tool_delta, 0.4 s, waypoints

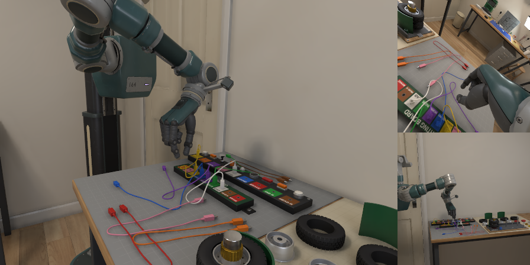R -39 187 616, 6 100 -7, -68 -1 -73, 7, tips 15 31 125, 15 62 126, 6 44 74, -10 40 66, -21 39 59. Base. Camera 293, 1 21 98, 100 -3 0

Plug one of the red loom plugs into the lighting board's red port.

R510613508502444506501t500500500i500500500m500500500r500500499l500500499 B500500500
